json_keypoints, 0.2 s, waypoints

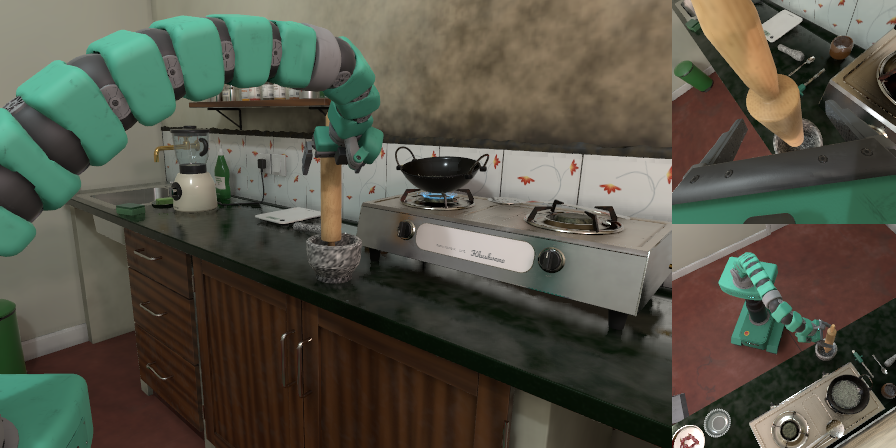R 442 661 259, -20 74 -64, 97 26 0, 110. Camera 436 -374 380, 1 97 -23, 100 -2 0
{"arm": {"points": [466.3, 572.7, 336.3, 379.4, 644.5, 259.4, 504.9, 678.3, 258.9]}}

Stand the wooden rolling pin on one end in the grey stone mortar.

{"arm": {"points": [477.6, 522.9, 340.5, 391.1, 594.5, 263.0, 516.6, 628.1, 262.7]}}
